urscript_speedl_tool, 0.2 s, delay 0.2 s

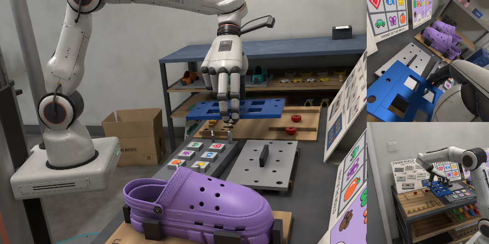R 110 318 1049, 2 100 2, -32 2 -95, 126, tips 21 -6 177, 34 142 178, 9 142 178, -14 61 79, -31 59 72. Base. Camera 1224, -4 31 95, 99 11 0

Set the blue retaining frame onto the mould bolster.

speedl(in_tool([-0.014, 0.121, -0.001, 0.02, 0.01, 1.13]), a=5)
rq_move(46)
set_thumb([0.000, 0.000, 0.000])
set_index([0.000, 0.000, 0.000])
set_middle([0.000, 0.000, 0.000])
set_ring([0.000, 0.000, 0.000])
set_little([0.000, 0.000, 0.000])
set_base([0.000, 0.000, 0.00])
